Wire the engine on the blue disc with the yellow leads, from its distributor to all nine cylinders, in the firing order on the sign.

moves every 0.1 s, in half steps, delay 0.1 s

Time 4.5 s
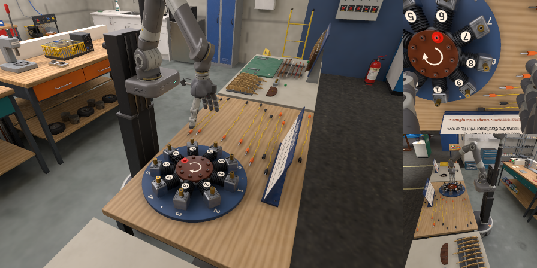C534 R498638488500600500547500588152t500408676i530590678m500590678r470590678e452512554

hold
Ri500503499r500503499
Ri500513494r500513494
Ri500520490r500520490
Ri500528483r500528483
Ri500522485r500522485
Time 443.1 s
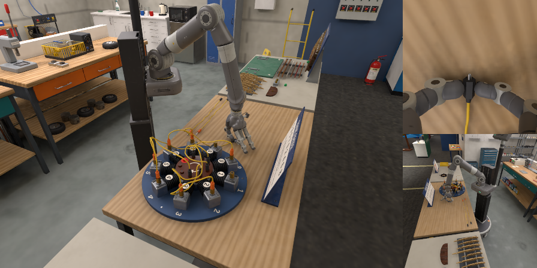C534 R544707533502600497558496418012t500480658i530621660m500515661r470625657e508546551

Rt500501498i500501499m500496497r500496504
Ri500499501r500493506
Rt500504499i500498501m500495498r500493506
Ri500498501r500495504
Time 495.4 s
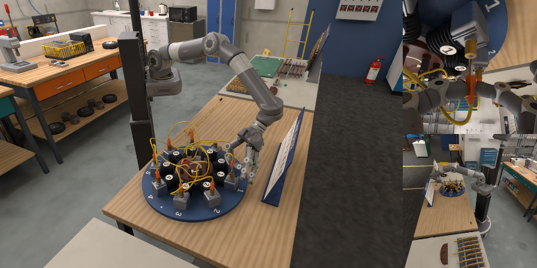C534 R530670439444573461554497416008t500485657i530595676m500516661r470596676e514574535

R500512500
R500510500
R498510500
R498512500
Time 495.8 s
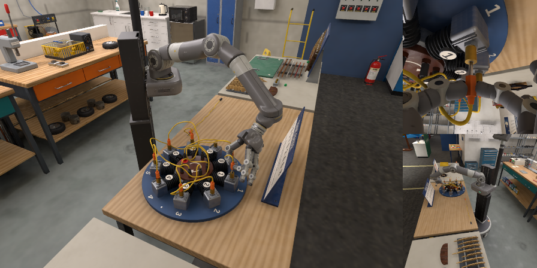C534 R530673439444573461554496416008t500485656i530595676m500516661r470596676e514575535

R498512500
R500514500
R500516500
R498518500
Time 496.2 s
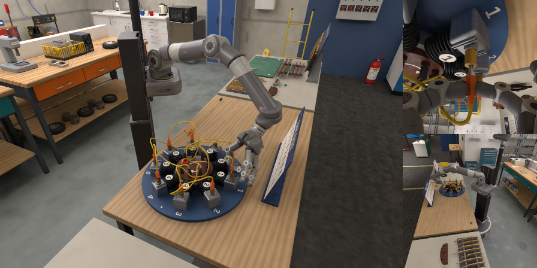C534 R530675439444573461554496416008t500485656i530595676m500516661r470596676e515577534

R498516500
R498518500
R500522500
R500524500
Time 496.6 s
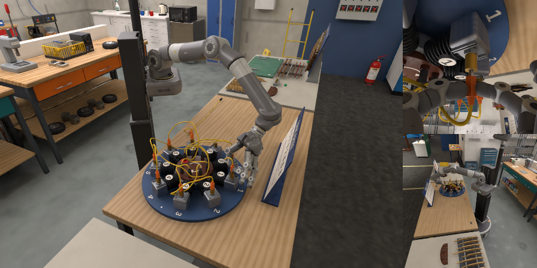C534 R530676439444573461554496416008t500485656i530595676m500516661r470596676e515578534

R500528500
R498524500
R498520500
R498524500
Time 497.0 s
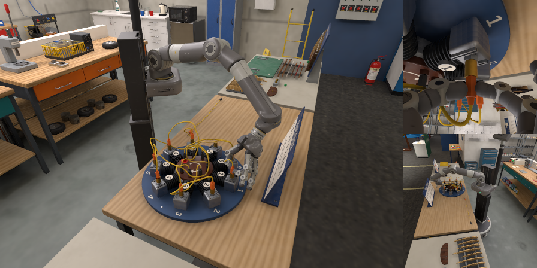C534 R530679440444573461554496416008t500485656i530595676m500516661r470596676e515579534

R498528500
R498532500
R502502498500500500500
R500502498
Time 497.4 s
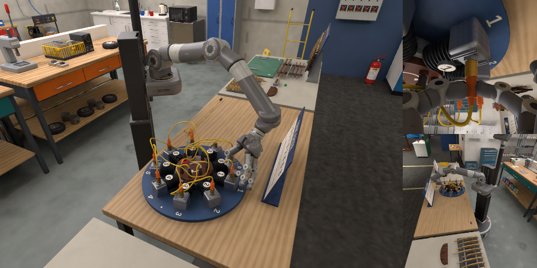C534 R530679440445573460554496416008t500485656i530595676m500516661r470596676e515579534

R500504498
hold
hold
hold
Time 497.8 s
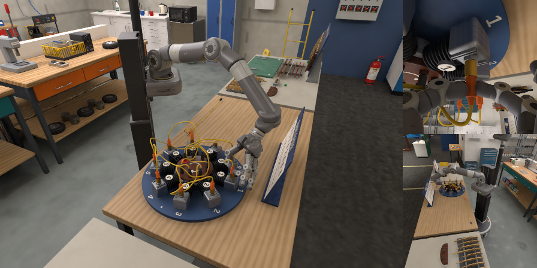C534 R530679439444573461554496416008t500485656i530595676m500516661r470596676e515579534

R500500500500500500500
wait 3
Ri500499500m500461468r500499500
Rt500519487i500503498m500465473r500503499
Rt500507495i500515492m500481487r500515492
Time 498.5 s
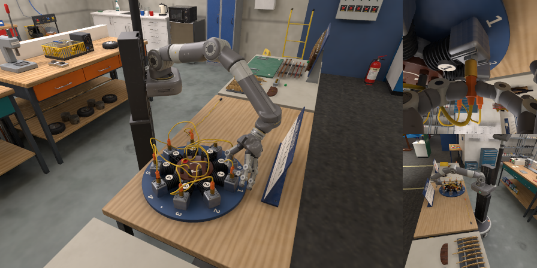C534 R530678439444573461554497416008t500485656i530595676m500516661r470595676e515579534

Rt500494501i500522487m500500497r500526484
Rt500491502m500507499r500522485
Rt500490502i500516489m500508499r500515488
Rt500491502i500511491m500507500r500508493
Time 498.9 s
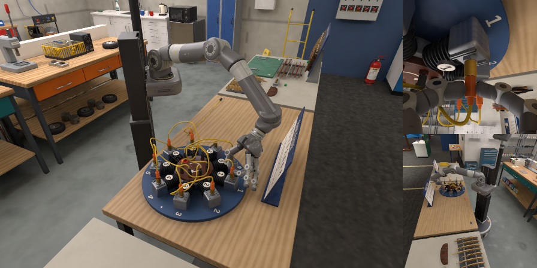C534 R530679439444573461554496416016t500480657i530615664m500519659r470619662e515579534

Rt500493501m500503500
Rt500495501m500500501
R503496504
R510492508t500498501
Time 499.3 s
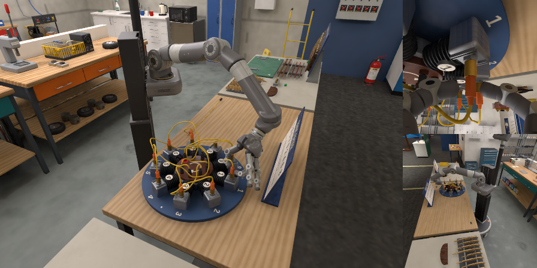C534 R530678439444573461554496416028t500473658i530624657m500524660r470625657e515579534

R525476518503500493500t500499501m500499500
R544458529509500484500t500500501
R555440537516498475500t500501501
R562434542521498468500t500502500
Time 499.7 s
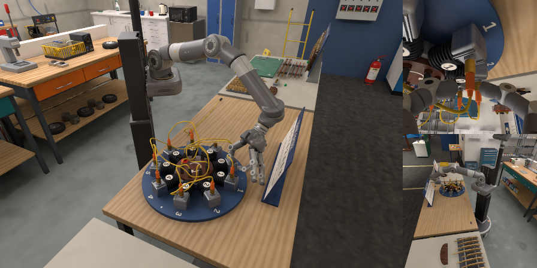C534 R537672444451579464554496416027t500472659i530624657m500523660r470625657e513570536

R562424540522500466500
R553416535521500468500t500502499
R531430549516498477500t500502499
R506460578508494488500
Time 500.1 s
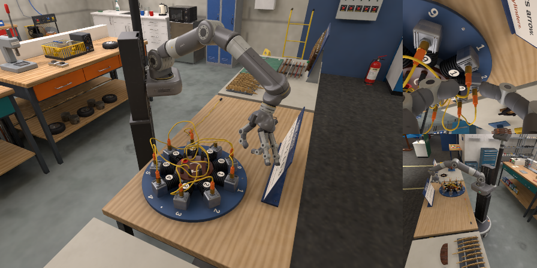C534 R550655453471593477554496416026t500474658i530625657m500523660r470625657e505554537

R493488601505492495500
R491502609504492497500
R488512606504492497500e474442547
R488516608505492495500e473450541
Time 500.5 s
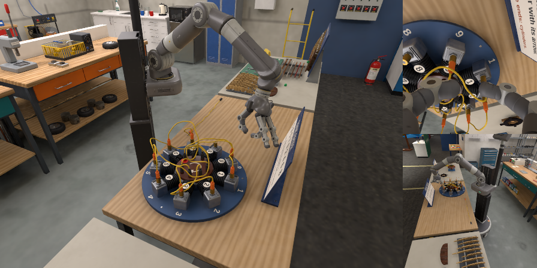C534 R549653475477595478559496420025t500475658i530625657m500523660r470625657e499539549

R488516608505492495500e475456543
R488516608504492497500e479462544
R488516608504492497500
R488516606506494497500
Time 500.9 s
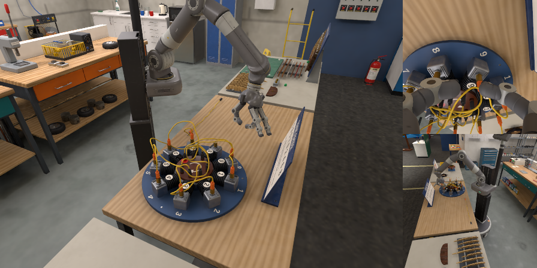C534 R546657499482596479564495424025t500475658i530625657m500523660r470625657e494529559

R488516604506492497500
R488516606506492497500
R488516608506492497500
R488516608504492497500
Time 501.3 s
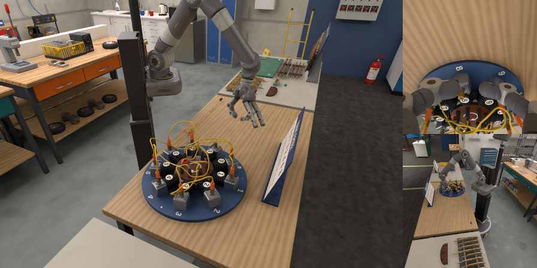C534 R544661523486597481569496428025t500475658i530625657m500523660r470625657e490524568

R488516606504492497500
R490516605506492497500
R490516605506492497500
R488516606506492497500
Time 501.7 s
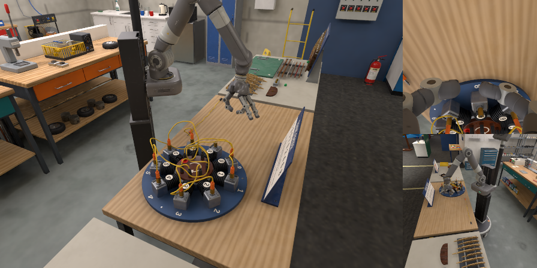C534 R541664547489598483573496432025t500475658i530625657m500523660r470625657e487521577

R488516608506492497500e492492526
R488518608506492497500e496496525
R488518606506492497500e499498531
R488516606506492497500e502498532
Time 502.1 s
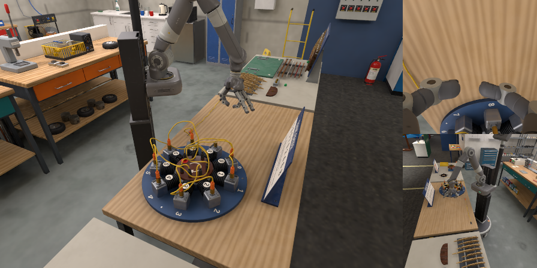C534 R539668571493599485577496437025t500475658i530625657m500523660r470625657e486520584

R488514608506490497500e504500532
R488516606506490497500
R490516605506492497500
R488516608506492497500
